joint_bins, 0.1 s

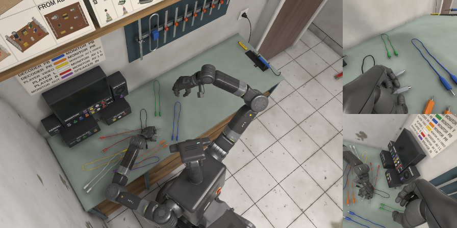R joints 20 129 33 99 139 -76 0, 400 -283 429, 0 0 -100, 86 50 0, 18, tips 15 30 124, 21 63 125, 4 63 125, -12 64 122, -28 66 109. L joints 76 14 -76 92 72 -51 32, 458 -152 -3, -37 -33 -87, -66 75 0, 8, tips 17 -31 106, 18 -64 108, 6 -43 75, -10 -40 66, -21 -39 60. Torso joints 135. Base. Camera 53 339 1604, 24 -38 -89, -77 -63 6

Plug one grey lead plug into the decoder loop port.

128 128 128 128 128 128 128 47 128 128 128 128 128 128 128 128 128 128 128 128 128 128 128 128 128 128 128 128 128 128 11 128 126 128 128 130 128 128 128 128 128 128 128 128 128 128 128 128 128 128
